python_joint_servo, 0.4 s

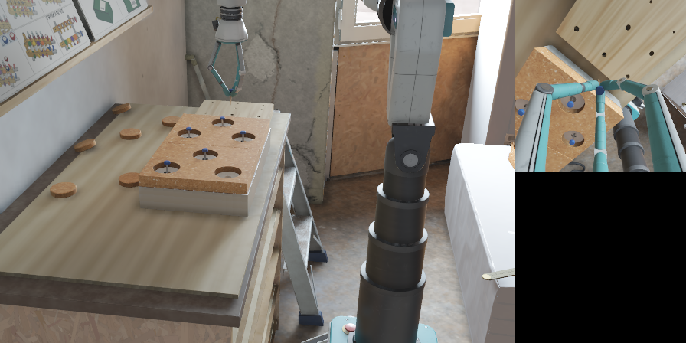R joints 103 63 -103 108 -86 87 32, 461 -267 144, 0 0 -100, -98 -20 0, 1, tips 0 -9 198, 6 3 198, -5 3 198. Torso joints 383. Base. Camera 169 1369 690, 12 -90 -43, -99 -14 1
arm.servo_j([1.799, 1.101, -1.790, 1.880, -1.501, 1.513, 0.564])
arm.gripper.move(0.001)
arm.move_thumb(0.000, -0.009, 0.198)
arm.move_index(0.006, 0.003, 0.198)
arm.move_middle(-0.005, 0.003, 0.198)
torso.move(0.383)
base.move(0.000, 0.000, 0.000)

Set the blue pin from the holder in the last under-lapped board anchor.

arm.servo_j([1.764, 0.838, -1.737, 1.942, -1.477, 1.492, 0.385])
arm.gripper.move(0.000)
arm.move_thumb(0.000, -0.005, 0.197)
arm.move_index(0.001, -0.001, 0.196)
arm.move_middle(0.000, -0.001, 0.196)
